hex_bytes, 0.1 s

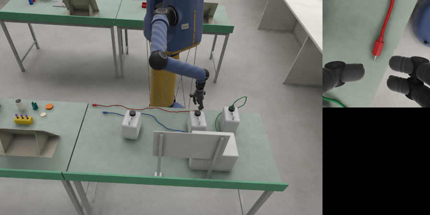R 387 1503 1458, 8 100 0, -24 2 97, 31, tips 0 -27 158, 15 26 160, -15 26 160. Base. Camera 1577, 4 73 69, 100 -5 0

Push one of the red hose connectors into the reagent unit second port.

824805825800800800CC1800800800800800800800800800800800800
